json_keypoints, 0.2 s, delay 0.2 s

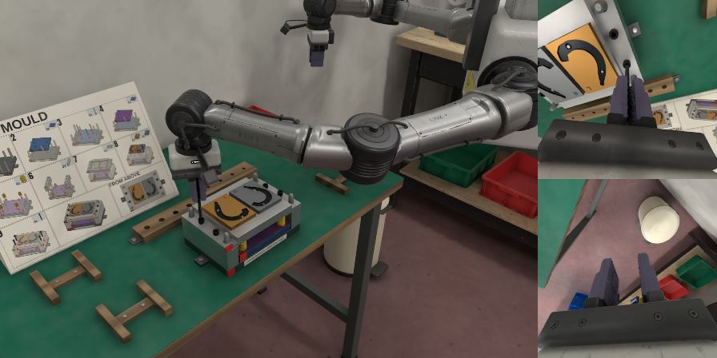R 523 -213 187, 0 1 -100, 27 -96 -1, 28. L 644 511 164, -1 1 -100, 90 44 -1, 6. Base. Camera 312 1278 754, 19 -80 -56, -97 -24 1
{"right": {"points": [522.5, -213.3, 306.6, 516.1, -189.6, 186.7, 529.2, -235.6, 186.4]}, "left": {"points": [645.8, 509.4, 283.9, 655.7, 516.3, 163.8, 632.7, 505.0, 164.0]}, "base": [0.0, 0.0, 0.000]}

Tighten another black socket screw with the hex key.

{"right": {"points": [522.5, -213.3, 306.7, 516.0, -189.5, 186.8, 529.1, -235.5, 186.5]}, "left": {"points": [644.8, 509.5, 283.8, 647.8, 518.4, 163.8, 637.7, 501.2, 163.9]}, "base": [-0.1, 0.0, 0.000]}
